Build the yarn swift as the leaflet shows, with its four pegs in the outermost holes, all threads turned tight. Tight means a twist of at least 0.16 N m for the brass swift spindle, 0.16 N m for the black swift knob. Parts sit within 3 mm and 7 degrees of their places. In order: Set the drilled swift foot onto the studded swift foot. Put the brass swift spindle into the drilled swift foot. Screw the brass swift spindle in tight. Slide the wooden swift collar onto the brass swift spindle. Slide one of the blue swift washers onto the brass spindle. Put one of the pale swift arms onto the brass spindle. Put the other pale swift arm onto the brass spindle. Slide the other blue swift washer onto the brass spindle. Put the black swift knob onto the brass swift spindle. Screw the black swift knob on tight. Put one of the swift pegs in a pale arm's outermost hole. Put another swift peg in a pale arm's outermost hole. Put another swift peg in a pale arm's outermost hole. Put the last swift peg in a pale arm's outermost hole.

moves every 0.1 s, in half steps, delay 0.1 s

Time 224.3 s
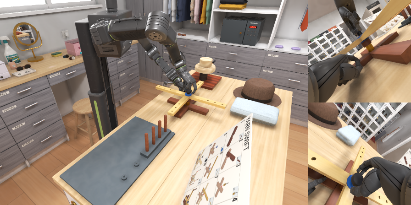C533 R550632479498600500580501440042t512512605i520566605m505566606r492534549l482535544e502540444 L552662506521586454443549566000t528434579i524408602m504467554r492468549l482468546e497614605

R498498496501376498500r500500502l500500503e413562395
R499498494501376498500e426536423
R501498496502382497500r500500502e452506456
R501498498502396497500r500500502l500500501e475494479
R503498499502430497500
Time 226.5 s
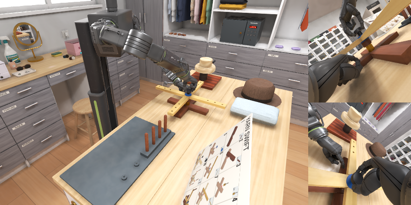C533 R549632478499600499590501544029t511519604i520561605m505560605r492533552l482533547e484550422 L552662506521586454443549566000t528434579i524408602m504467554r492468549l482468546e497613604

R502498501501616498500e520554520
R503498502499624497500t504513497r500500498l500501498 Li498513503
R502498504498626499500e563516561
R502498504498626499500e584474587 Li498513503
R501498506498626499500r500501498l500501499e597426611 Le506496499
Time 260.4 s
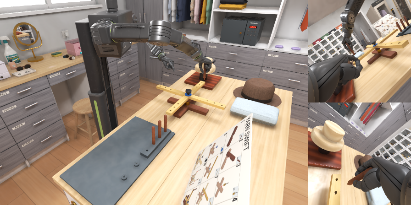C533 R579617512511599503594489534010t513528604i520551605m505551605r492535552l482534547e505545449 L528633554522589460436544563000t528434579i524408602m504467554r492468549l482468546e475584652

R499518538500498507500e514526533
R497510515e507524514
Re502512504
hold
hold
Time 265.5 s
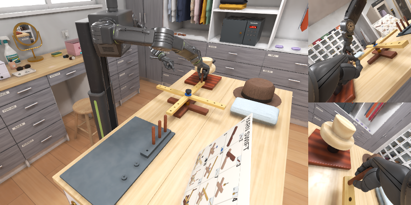C533 R578628519506600502593494535010t513529604i520551605m505551605r492535552l482534547e509554457 L528633554522589460436544563000t528434579i524408602m504467554r492468549l482468546e475584652

R498498499t499502500
R498494499t500501500i500499500m500499500
R498482499t500499500i500501500m500501500
R497470498i500502500m500502500
R497460498t500498500i500503500m500503500
R497454498t500497500i500503500m500503500e500464500
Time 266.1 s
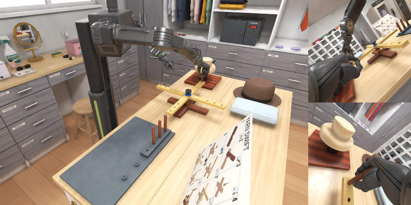C533 R578627519506600502593494535012t513527604i520552605m505551605r492535552l482534547e509553457 L528633554522589460436544563000t528434579i524408602m504467554r492468549l482468546e475584652

R497450498t500494500i500506500m500506500r500500501l500500501e500464500
R497448498t500492500i500506500m500507500r500500502
R497448498499500502500r500499502
R498450499r500499502l500500501
R498448499
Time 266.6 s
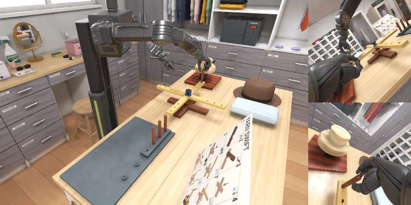C533 R578616519506600502593494535027t513520604i520559605m506559605r492534553l482534548e508546456 L528633554522589460436544563000t528434579i524408602m504467554r492468549l482468546e475584652

R495450497r500500502l500500501
R485448483501502496500
R474450466501502491500
R459458442503506481500l501499501
R445472423505510470500
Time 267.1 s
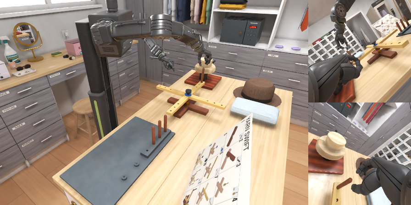C533 R577605517508600502594492534029t513518604i520560605m506560605r492534556l482534549e506539452 L528633554522589460436544563000t528434579i524408602m504467554r492468549l482468546e475584652

R437484411507516464500e435518391
R433492408508520462500e433536398
R431498405507526471500e429536408
R427504400507530483500e425532417
R424508393504532493500e419522423
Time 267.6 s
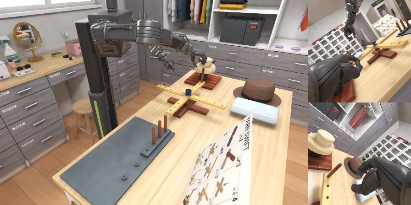C533 R565601499531595504592469522029t513518604i520560605m506560605r492534556l482533550e493543430 L528633554522589460436544563000t528434579i524408602m504467554r492468549l482468546e475584652

R425512388503534499500e416518431
R424514386501534503500e414514438
R424516386501536503500
R425516388501534503500
R425518388501534503500
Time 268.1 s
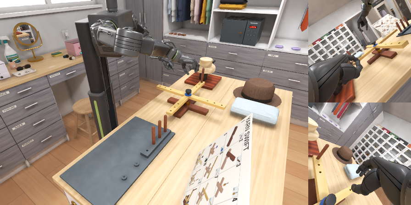C533 R549603475535594498594465498029t513518604i520560605m506560605r492534556l482533550e474547415 L528633554522589460436544563000t528434579i524408602m504467554r492468549l482468546e475584652

R425520388499534504500
R423522387499536504500
R425522388498536503500
R425522388498536503500
R427524390498536503500
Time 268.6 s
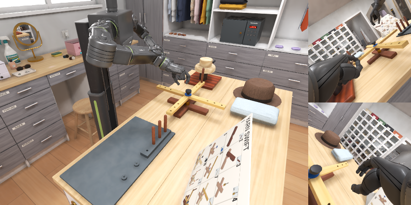C533 R533607451532594490591467474029t513518604i520560605m506560605r492534556l482533550e450552406 L528633554522589460436544563000t528434579i524408602m504467554r492468549l482468546e475584652

R427524390499536502500
R425524391499534502500
R425524391499534502500
R427526392501534506500e406508515
R430526395505534511500e417510517
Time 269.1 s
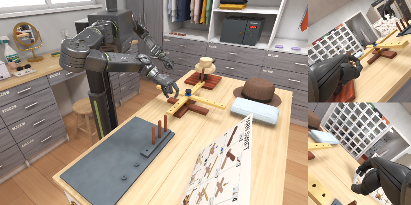C533 R519612429527595483583468454029t513518604i520560605m506560605r492534556l482533550e426554405 L528633554522589460436544563000t528434579i524408602m504467554r492468549l482468546e475584652

R436528398514530519500e429510518
R441528404521526523500e441506516
R442530409523520523500
R448530415523514520500
R457530434515508514500
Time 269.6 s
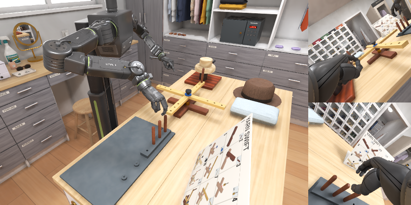C533 R503619405511599488572484433029t513518604i520560605m506560605r492534556l482533550e411556409 L528633554522589460436544563000t528434579i524408602m504467554r492468549l482468546e475584652

R471526457509504508500
R484518477
hold
hold
hold
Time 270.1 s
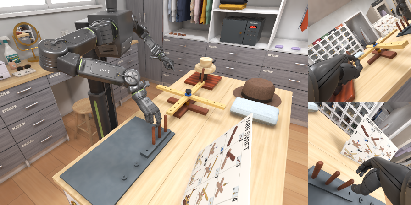C533 R497624395504600496571494429029t513518604i520560605m506560605r492534556l482533550e408555410 L528633553522589460436544563000t528434579i524408602m504467554r492468549l482468546e475584652

hold
hold
R499498504
hold
R499498504
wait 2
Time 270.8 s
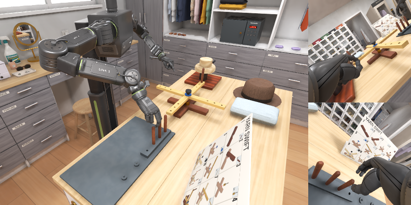C533 R497624396504600495571494429029t513518604i520560605m506560605r492534556l482533550e408555410 L528633554522589460436544563000t528434579i524408602m504467554r492468549l482468546e475584652

hold
R496516502
R496534502
R497554501
R499564502
R499570502
